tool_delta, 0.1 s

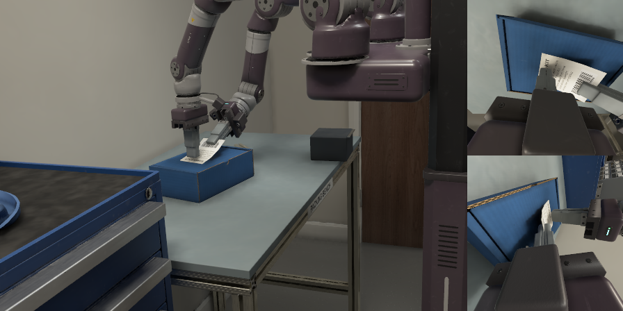R -80 375 1543, -51 48 -71, -28 -88 -39, 0. L -131 384 1478, 0 100 -1, 58 1 82, 0. Base. Camera 1266, -2 26 97, 100 6 0

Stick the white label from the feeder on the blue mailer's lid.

R500496501500500500499 L500500513500500500505 B500500500
